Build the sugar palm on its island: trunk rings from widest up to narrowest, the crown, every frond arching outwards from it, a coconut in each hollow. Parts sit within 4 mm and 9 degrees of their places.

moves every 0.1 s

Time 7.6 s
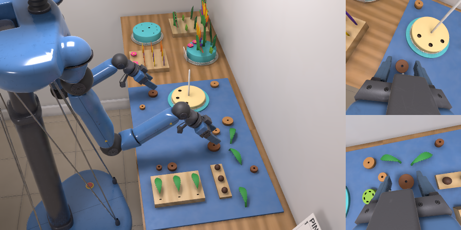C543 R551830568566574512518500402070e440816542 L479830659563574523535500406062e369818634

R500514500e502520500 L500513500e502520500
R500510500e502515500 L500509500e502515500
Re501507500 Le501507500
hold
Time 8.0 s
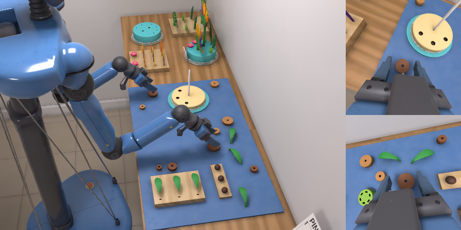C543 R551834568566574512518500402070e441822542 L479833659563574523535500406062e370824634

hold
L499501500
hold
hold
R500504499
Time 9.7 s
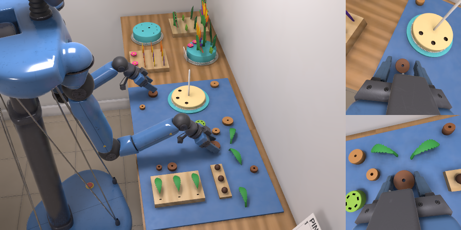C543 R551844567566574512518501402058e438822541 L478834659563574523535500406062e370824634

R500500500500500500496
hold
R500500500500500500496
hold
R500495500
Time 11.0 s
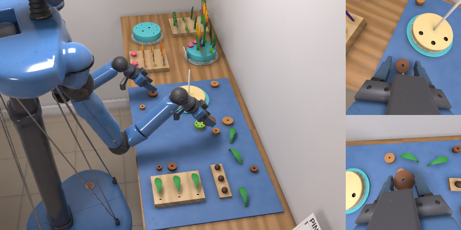C543 R545818586560577522535500406055e449819548 L479834659563574523535500406062e370824634

R485468548501486501500
R484470549501485501500
R483471550501485500500
R483473551501485499500
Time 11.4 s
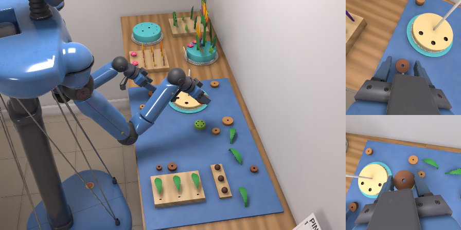C543 R539806604554577534552501415055e456814557 L479834659563574523535500406062e370824634

R483475551501486499500
R483476552501487499500
R483478552502488499500
R483483552502489499500
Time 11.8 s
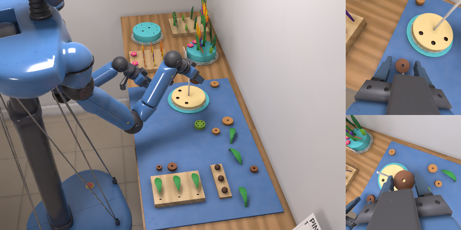C543 R530795630546576547570501429055e460808569 L479834659563574523535500406062e370824634

R483487550502491498500
R486493540501494499500
R491499527
R495502515
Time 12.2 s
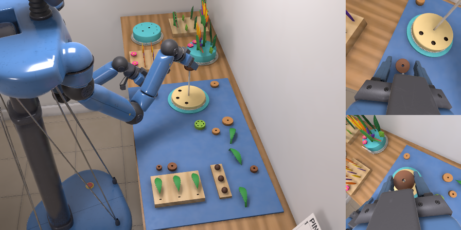C543 R524792648542575551577501436055e460804577 L478834659563574523535500406062e370824634

hold
hold
R500500500
hold
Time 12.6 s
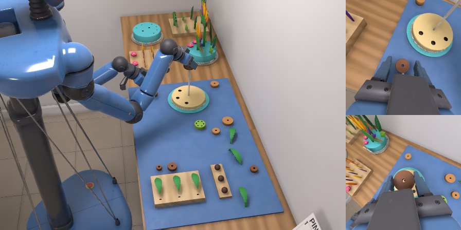C543 R524792649542574552577501436055e459804578 L479834659563574523535500406062e370824634

hold
R500502500500500499500
R501505500
R501508500
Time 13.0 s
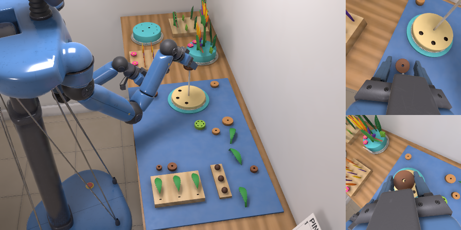C543 R524793650543574552577500436055e459805577 L478834659563574523535500406062e370824634

R500509500
R500508500
R500508500
R500509500
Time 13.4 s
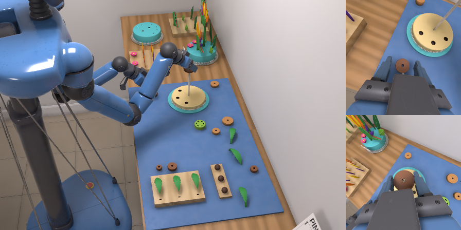C543 R524797650543574552577500436055e457806576 L478834659563574523535500406062e370824634

R500510500
R499514500
R499519500
R500524500
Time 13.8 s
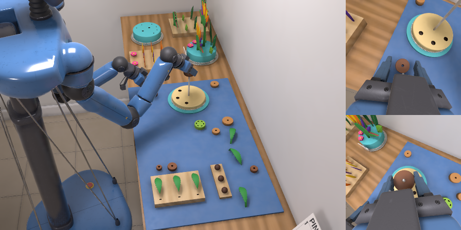C543 R524804650543574552577500436055e455809573 L479834659563574523535500406062e370824634

R500528500
R500529500
R499530499
R499531499
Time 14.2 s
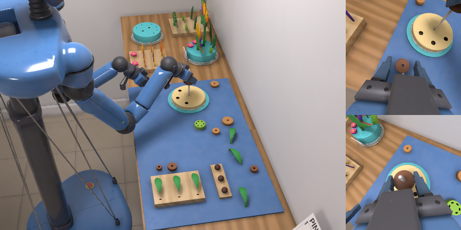C543 R524815650543574552577500436055e451812569 L478834659563574523535500406062e370824634

R500530500
R500528500
R499525500
R499522500
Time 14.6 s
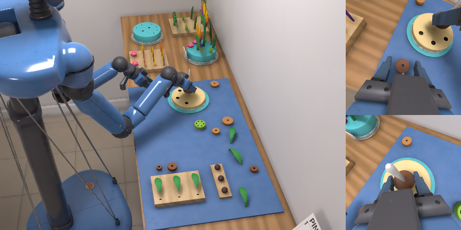C543 R524828650543574552577500436055e448815566 L478834659563574523535500406062e370824634

R500517500
R500513500
R499509500
R499505500
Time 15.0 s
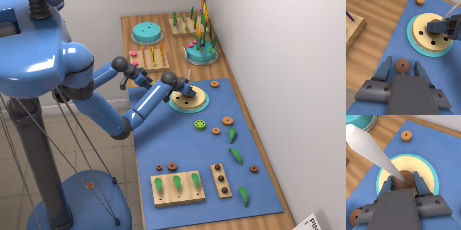C543 R524836650543574552577500436055e446816564 L479834659563574523535500406062e370824634

R500503500500500500510
R500502500
hold
hold
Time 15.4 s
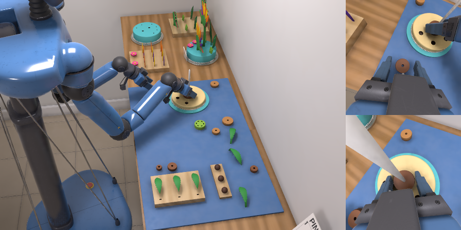C543 R524837650543574552577500436062e446816564 L478834659563574523535500406062e370824634

hold
hold
R497494497
R495489492
R495489485499501502500
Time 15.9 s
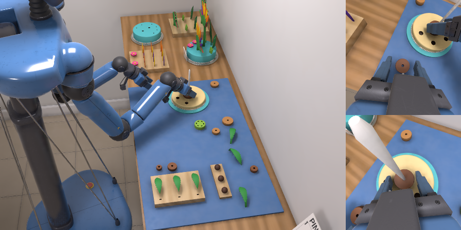C543 R523834648543574552577500436065e445816563 L479834659563574523535500406062e370824634

R498492477498503503500
R509494465497508504500
R523496455496513504500
R538499455496517503500
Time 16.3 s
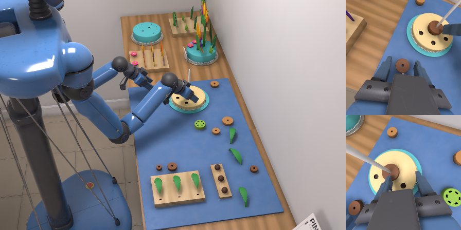C543 R526832636544578545571502429065e446817560 L478834659563574523535500406062e370824634

R549501460497521501500
R555502465499522498500
R557503467500522497500 L500500500
R557503469501522496500
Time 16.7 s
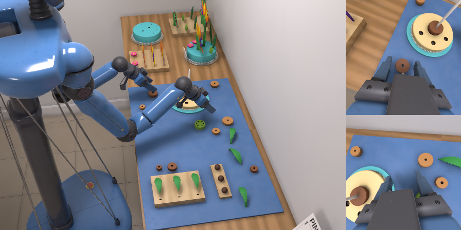C543 R550833618556579526542500409065e455814560 L479834659563574523535500406062e370824634

R554502472502520495500
R542501479502516495500
R528501486501511496500
R515500493500506498500
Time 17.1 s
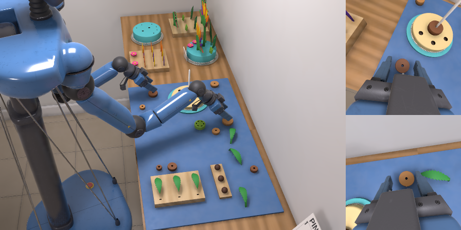C543 R569834608565575513519500402065e463809562 L479834659563574523535500406062e370824634

R505499498
R501499500
hold
hold
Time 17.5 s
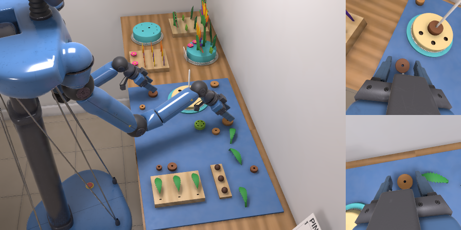C543 R571834607566574511517500402065e464808562 L478834659563574523535500406062e370824634

R500504500
R501509501
R501513501
R501514501
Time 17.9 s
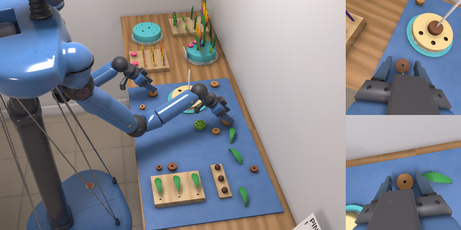C543 R571838607566574511517500402065e464809562 L478834659563574523535500406062e370824634

R501514500
R500514500501500500496
R500511500
R500507500
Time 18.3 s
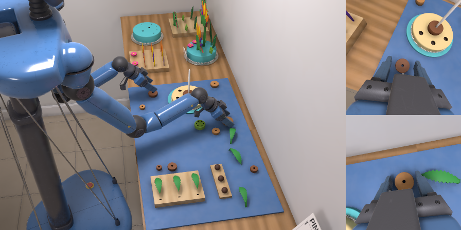C543 R571844608566574512517501402065e464809561 L479834659563574523535500406062e370824634

R500503500
hold
R499500500500500499496
hold
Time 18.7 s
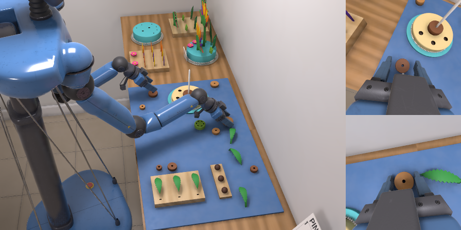C543 R571844607566574512517500402057e463809561 L479834659563574523535500406062e370824634

R500499500500499500496
hold
R500500500500500500496
hold
R500499500
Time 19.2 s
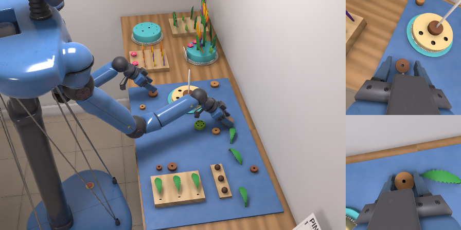C543 R571844608566574512518500402052e463809561 L478834659563574523535500406062e370824634

R500493500
R499484501
R495472504500497501500
R490461509499493502500
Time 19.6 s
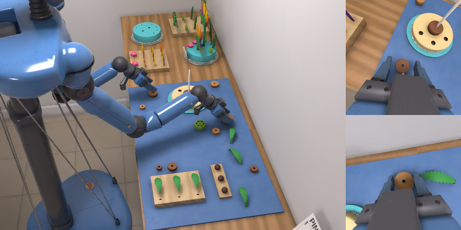C543 R570837608566574514520501402052e464809561 L479834659563574523535500406062e370824634

R482454516499489502500
R475451523499486502500
R470453528499484502500
R467456531500482502500
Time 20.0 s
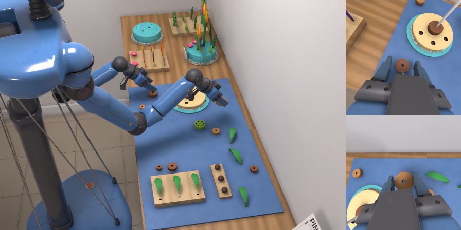C543 R560817617560576525539500408052e464807565 L479834659563574523535500406062e370824634

R464459533500481501500
R463460534501481500500
R461464536501481499500
R459467537501482499500
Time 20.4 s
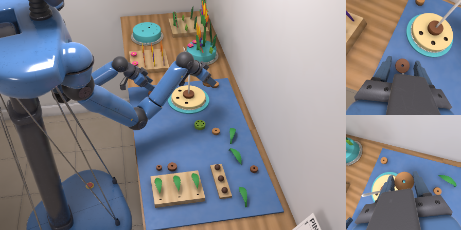C543 R544800632550576541563500422052e464805570 L479834659563574523535500406062e370824634

R458473538502485498500
R460481536502488498500
R468491529501492499500
R478498520501496500500
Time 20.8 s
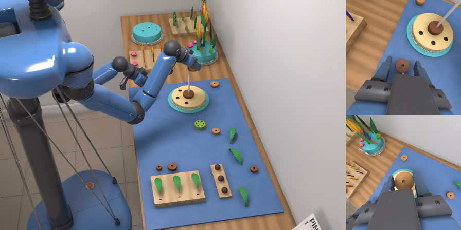C543 R527792647544574551576500435052e461804577 L478834659563574523535500406062e370824634

R488501510
R496501503
R499501501
hold
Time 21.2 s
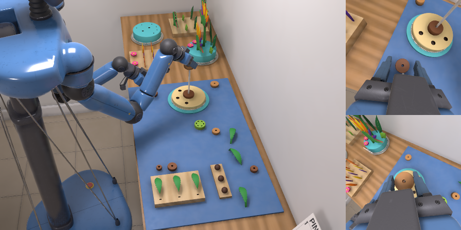C543 R524792650543574552577501436052e459804578 L479834659563574523535500406062e370824634

hold
hold
R501502500 L501504500
R501505500499500500500 L503509499
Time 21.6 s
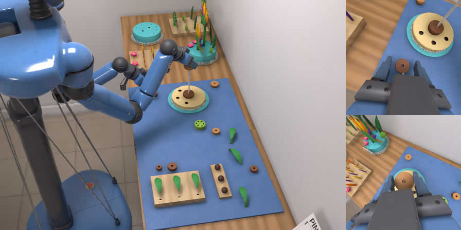C543 R524793650543574552577501436052e459804578 L479835659563574523535500406062e370824634

R501508501 L503513499500501500500
R500509501 L502515499
R500508500 L501516500
R500507500 L501514500500500500496
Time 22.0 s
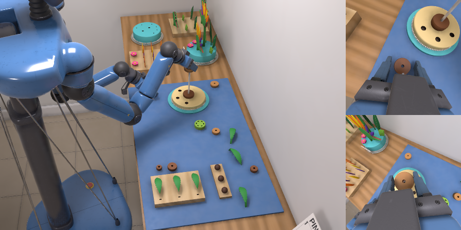C543 R525797650543574551577500436052e458806577 L480842659563574522534500406062e368824634

R500509500 L500511500
R500511500 L500507499
R500516500 L500503500
R500521500 L500501500500500500496
